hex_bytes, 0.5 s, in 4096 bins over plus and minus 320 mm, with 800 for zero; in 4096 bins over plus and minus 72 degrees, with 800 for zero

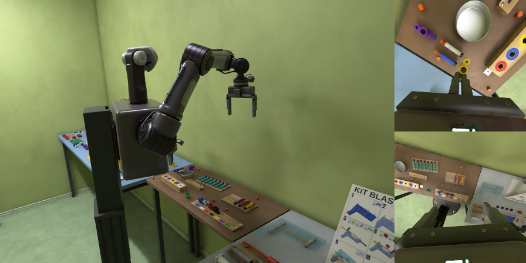R 186 254 1239, 0 100 0, 82 0 -58, 110. L -207 665 1731, 0 100 0, -41 0 -91, 5. Base. Camera 741, -1 26 97, 100 5 0

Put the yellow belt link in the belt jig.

7FF801801800800800000A94A2F7D1804808402F53800800800
